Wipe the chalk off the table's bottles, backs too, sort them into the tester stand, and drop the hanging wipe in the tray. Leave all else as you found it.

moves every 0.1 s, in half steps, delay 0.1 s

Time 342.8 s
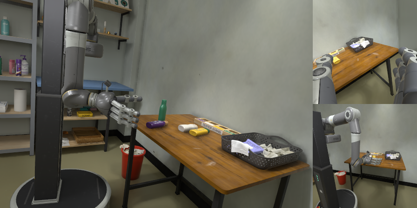C511 R485554476600508504501532405152t500408676i530590678m500590678r470590678e417449473

hold
R500494500
R500482500e500482500
R500470500e500470500
R500468500e500468500
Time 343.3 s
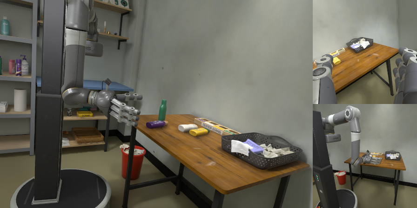C511 R485551476600508504501532405152t500408676i530590678m500590678r470590678e417447473

R500478500e500478500
hold
hold
hold
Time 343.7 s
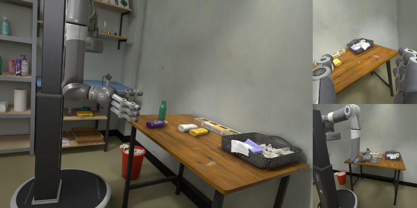C511 R485547476600508504501532405152t500408676i530590678m500590678r470590678e417442473

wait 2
B500500497
B500500492
B500500485
B500500478
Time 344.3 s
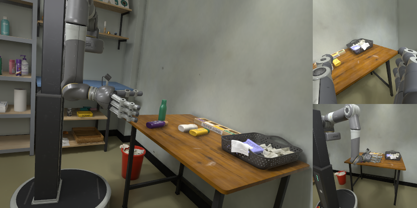C511 R484547475600508504501532405152t500408676i530590678m500590678r470590678e416442473

R498500500 B500500472
B500500466
B500500460
B500500454
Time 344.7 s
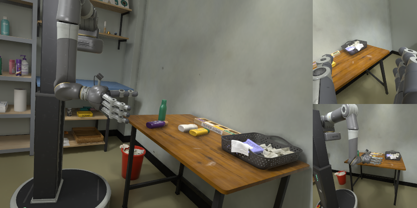C511 R477547468600508496494532405152t500408676i530590678m500590678r470590678e408442470

B500500449
B500500444
R498500500 B500500439
B500500434
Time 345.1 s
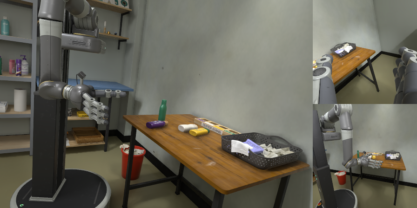C511 R462547455598508482480532407152t500408676i530590678m500590678r470590678e394442466

B500500430
R500498500 B500500428
B500500425
R500500500 B500500422
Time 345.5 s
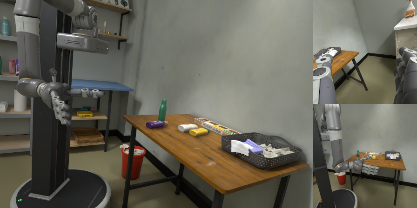C511 R438547440592508462461532413152t500408676i530590678m500590678r470590678e373442466

B500500420
B500500419
B500500418
B500500417
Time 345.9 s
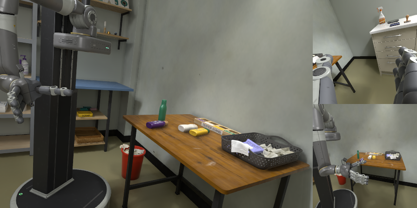C511 R402547428578508438439532427152t500408676i530590678m500590678r470590678e349442470

B500500417
B500500418
B500500420
B500500421
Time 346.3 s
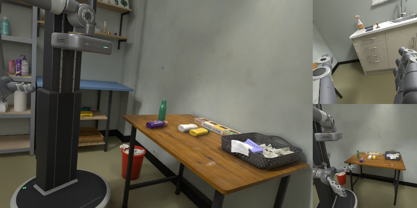C511 R368547427560508420423532445152t500408676i530590678m500590678r470590678e327442481

B500500423
B500500426
B500500431
B500500434
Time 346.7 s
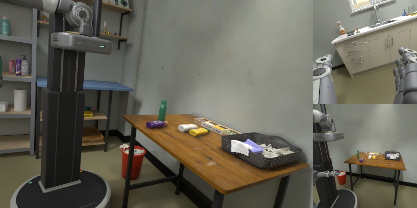C511 R336547433539508408412532465152t500408676i530590678m500590678r470590678e309442496

B500500438
B500500442
B500500448
B500500453
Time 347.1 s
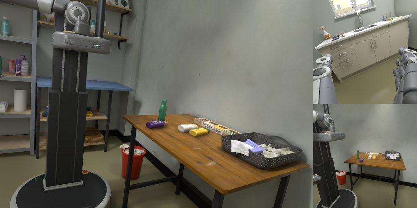C511 R312547444521508403407532483152t500408676i530590678m500590678r470590678e298442510

B500500459
R502500498 B500500464
B500500471
B500500477
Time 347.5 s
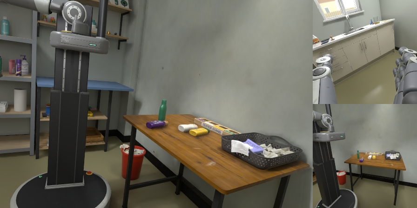C511 R298547453509508401405532494152t500408676i530590678m500590678r470590678e292442522

B500500484
R502500500 B500500490
hold
B502500504
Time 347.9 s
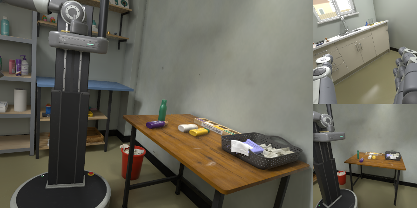C511 R291547459502508400405532500152t500408676i530590678m500590678r470590678e290442526

B505500511
B508500519
B511500526
R502498498 B514500532
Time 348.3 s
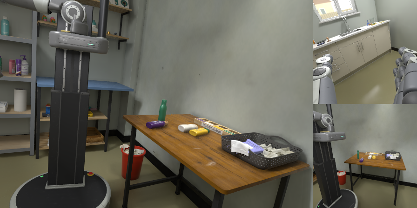C511 R295547454505508400405532498152t500408676i530590678m500590678r470590678e291442522

B517501538
R502500498 B520501545
B522501550
B525501555
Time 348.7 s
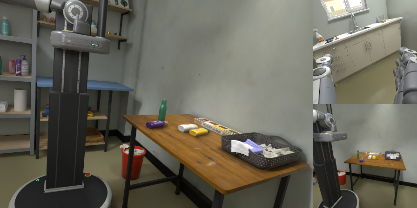C511 R311547438517508402406532487152t500408676i530590678m500590678r470590678e299442505

B527502560
R502500498 B529502565
B531502568
B532502572
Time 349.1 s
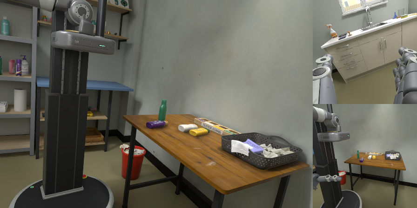C511 R340547416535508407410532469152t500408676i530590678m500590678r470590678e316442480

B533503575
B535503578
B536503578
B536503580
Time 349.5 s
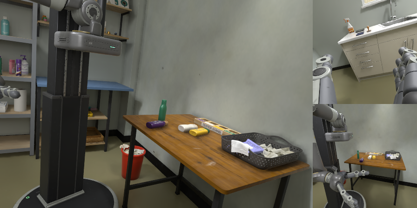C511 R375547399553508416418532452152t500408676i530590678m500590678r470590678e343442453

B536503581
B537503581
B536503580
B536503579
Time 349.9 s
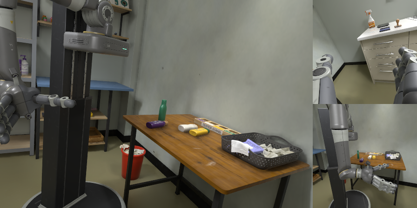C511 R429547388575508434435532431152t500408676i530590678m500590678r470590678e378442433

B535503577
B534503574
B532503572
B531503568
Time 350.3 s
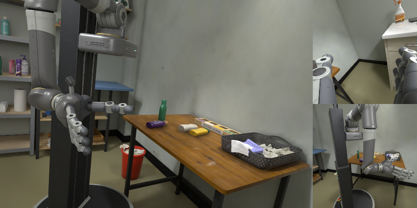C511 R476547391588508454454532417152t500408676i530590678m500590678r470590678e416442422

B529502563
B527502559
B524502556
B522502550
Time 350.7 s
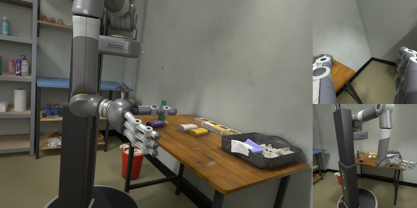C511 R514547402596508473472532409152t500408676i530590678m500590678r470590678e449442420

B520502544
R498500500 B517502537
B514502531
B511501525
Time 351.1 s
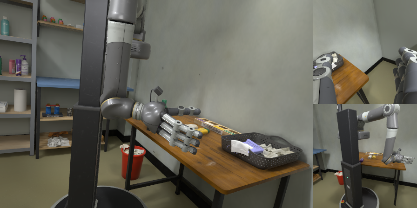C511 R539547415599508487485532406152t500408676i530590678m500590678r470590678e472442423

B508501519
R498500500 B505501513
R496498498
hold
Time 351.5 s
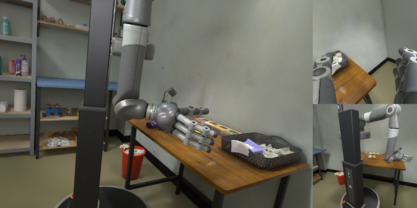C511 R549547421599508493490532406152t500408676i530590678m500590678r470590678e481442425

hold
hold
hold
hold
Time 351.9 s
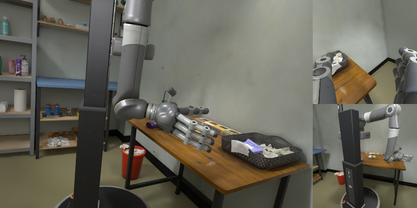C511 R548547421599508493491532406152t500408676i530590678m500590678r470590678e481442425

hold
B500500500
Ri500505498r500505498
Ri500516492r500516492
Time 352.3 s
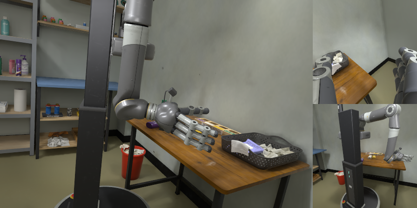C511 R549547421599508493491532406152t500408676i530590678m500590678r470590678e481442425

Ri500522488r500522488
Ri500523486r500523486
Ri500516489r500516489
Ri500513490r500513490
